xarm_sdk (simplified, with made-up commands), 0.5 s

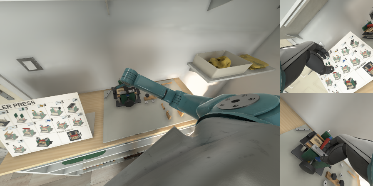R 516 -242 1036, 0 -3 -100, 94 -33 1, 13, tips 15 32 124, 24 60 125, 7 59 125. L 450 294 1184, 43 -20 -88, -80 37 -47, 40, tips 15 -19 124, 24 -75 125, 6 -74 125. Base. Head -36 47. Camera 94 -47 1503, 55 -40 -73, -59 -81 0
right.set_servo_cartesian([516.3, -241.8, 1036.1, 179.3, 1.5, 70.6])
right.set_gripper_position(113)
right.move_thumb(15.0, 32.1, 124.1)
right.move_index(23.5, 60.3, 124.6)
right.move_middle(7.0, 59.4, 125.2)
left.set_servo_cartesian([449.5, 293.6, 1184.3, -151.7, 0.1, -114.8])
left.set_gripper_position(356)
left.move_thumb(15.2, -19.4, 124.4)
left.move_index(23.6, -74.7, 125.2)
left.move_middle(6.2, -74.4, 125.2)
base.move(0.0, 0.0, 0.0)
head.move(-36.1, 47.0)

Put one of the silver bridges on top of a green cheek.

right.set_servo_cartesian([516.1, -242.5, 1029.7, 179.4, 1.5, 70.6])
right.set_gripper_position(1)
right.move_thumb(15.4, 49.2, 118.2)
right.move_index(22.6, 53.2, 122.2)
right.move_middle(6.1, 49.5, 120.4)
left.set_servo_cartesian([449.3, 293.7, 1184.4, -151.7, 0.1, -114.8])
left.set_gripper_position(354)
left.move_thumb(15.2, -19.0, 124.6)
left.move_index(23.6, -74.0, 125.7)
left.move_middle(6.6, -74.4, 125.4)
base.move(-0.1, -0.2, 0.0)
